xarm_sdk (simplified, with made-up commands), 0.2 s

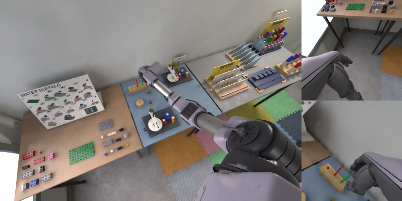R 606 -497 182, 9 -2 -100, 95 -30 10, 22, tips 15 29 124, 22 66 125, 5 66 125, -11 40 66, -27 37 59. L 77 288 92, -41 -34 -84, -86 -17 49, 96, tips 15 12 123, 26 -105 124, 5 -106 125, -16 -106 122, -40 -102 103. Base. Head -53 60. Camera 200 -53 895, 30 -40 -87, -80 -60 0
right.set_servo_cartesian([606.2, -497.3, 182.0, 174.4, -0.5, 72.4])
right.set_gripper_position(194)
right.move_thumb(14.6, 28.6, 124.0)
right.move_index(22.1, 65.6, 125.0)
right.move_middle(5.0, 65.5, 125.4)
right.move_ring(-11.3, 40.0, 65.8)
right.move_little(-27.0, 37.5, 59.2)
left.set_servo_cartesian([76.6, 287.6, 91.8, 150.0, -13.0, -71.4])
left.set_gripper_position(850)
left.move_thumb(15.0, 12.0, 123.1)
left.move_index(25.9, -105.4, 124.4)
left.move_middle(5.0, -106.2, 125.3)
left.move_ring(-16.1, -106.3, 121.7)
left.move_little(-39.7, -102.0, 103.2)
base.move(0.0, 0.0, 0.0)
head.move(-52.8, 60.1)

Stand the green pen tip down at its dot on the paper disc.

right.set_servo_cartesian([640.6, -522.5, 173.4, 173.8, -0.1, 74.4])
right.set_gripper_position(191)
right.move_thumb(14.7, 28.4, 124.1)
right.move_index(22.0, 65.7, 125.0)
right.move_middle(5.0, 65.3, 125.4)
right.move_ring(-11.4, 40.0, 65.5)
right.move_little(-27.3, 37.4, 59.2)
left.set_servo_cartesian([76.8, 287.5, 91.9, 149.9, -13.0, -71.4])
base.move(0.0, -0.2, 0.0)
